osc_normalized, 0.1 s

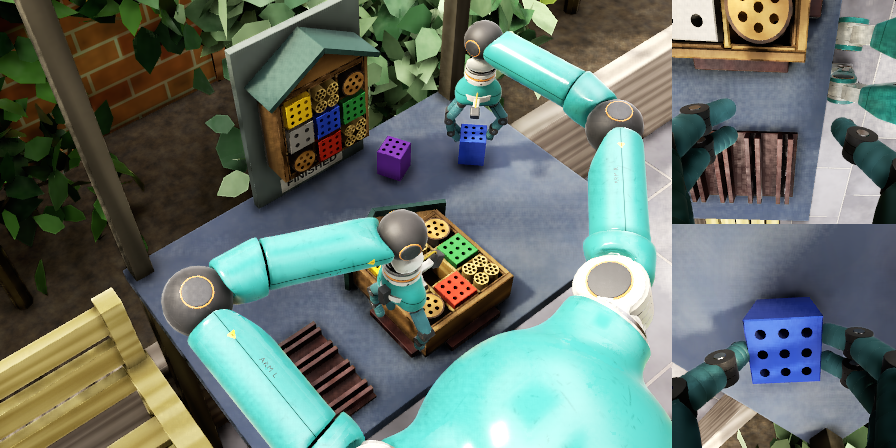R 598 -462 81, -1 0 -100, 73 69 -1, 49, tips 0 -33 145, 12 33 146, -12 33 146. L 312 -20 127, 0 -1 -100, -100 2 0, 71, tips 0 45 145, 12 -44 147, -12 -44 146. Base. Camera -215 451 1222, 54 -36 -76, -61 -79 -5

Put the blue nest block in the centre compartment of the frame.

[-0.069, 0.109, 0.109, 0.000, 0.002, 0.076, 0.47, 0.000, 0.000, 0.000, 0.000, 0.000, 0.000, 0.000, 0.000, 0.000, -0.010, 0.069, -0.001, 0.005, 0.000, 0.000, -0.15, 0.000, 0.000, 0.000, 0.000, 0.000, 0.000, 0.000, 0.000, 0.000, 0.000, 0.000, 0.000]
